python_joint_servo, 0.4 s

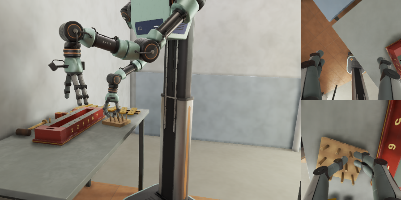R joints -41 11 108 8 -62 50, 188 -292 823, 9 -2 -100, 70 -71 7, 13, tips 0 -16 145, 12 15 146, -12 14 146. L joints 38 -10 67 -8 -105 94, 601 154 1055, 0 0 -100, 0 -100 0, 126, tips 0 75 145, 12 -74 147, -12 -74 147. Torso joints 916. Base. Camera 923 969 1222, -63 -75 -20, -77 64 2
right.servo_j([-0.712, 0.200, 1.884, 0.137, -1.080, 0.868])
right.gripper.move(0.013)
right.move_thumb(0.000, -0.016, 0.145)
right.move_index(0.012, 0.015, 0.146)
right.move_middle(-0.012, 0.014, 0.146)
left.servo_j([0.665, -0.177, 1.168, -0.144, -1.838, 1.643])
left.gripper.move(0.126)
left.move_thumb(0.000, 0.075, 0.145)
left.move_index(0.012, -0.074, 0.147)
left.move_middle(-0.012, -0.074, 0.147)
torso.move(0.916)
base.move(0.000, 0.000, 0.000)

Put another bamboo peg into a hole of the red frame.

right.servo_j([-0.704, 0.194, 1.860, 0.135, -1.063, 0.862])
right.gripper.move(0.014)
right.move_thumb(0.000, -0.017, 0.146)
